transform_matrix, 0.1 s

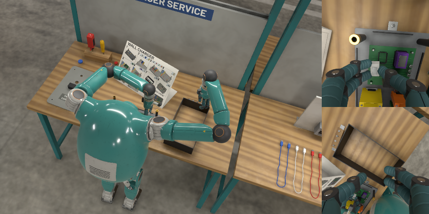R 289 -405 322, 0 1 -100, -85 -53 -1, 30, tips 0 -24 146, 12 23 147, -12 23 146. L 271 -98 87, 0 0 -100, -100 -2 0, 9, tips 0 12 144, 12 -14 146, -12 -13 147. Base. Camera -812 -406 1737, 57 12 -81, 31 -95 8
right matrix: 0.532 -0.847 0.004 0.289 -0.847 -0.532 0.006 -0.405 -0.002 -0.007 -1.000 0.322; gripper: 0.030; thumb: 0.000 -0.024 0.146; index: 0.012 0.023 0.147; middle: -0.012 0.023 0.146
left matrix: 0.020 -1.000 -0.002 0.271 -1.000 -0.020 -0.003 -0.098 0.003 0.002 -1.000 0.087; gripper: 0.009; thumb: 0.000 0.012 0.144; index: 0.012 -0.014 0.146; middle: -0.012 -0.013 0.147
base: 0.000 0.000 0.000

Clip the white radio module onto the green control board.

right matrix: 0.532 -0.847 0.005 0.289 -0.847 -0.532 0.006 -0.405 -0.003 -0.007 -1.000 0.322; middle: -0.012 0.022 0.146
left matrix: -0.006 -1.000 -0.005 0.251 -1.000 0.006 -0.011 -0.109 0.011 0.005 -1.000 0.080; gripper: 0.000; thumb: 0.000 -0.025 0.118; index: 0.012 0.020 0.126; middle: -0.012 0.023 0.125
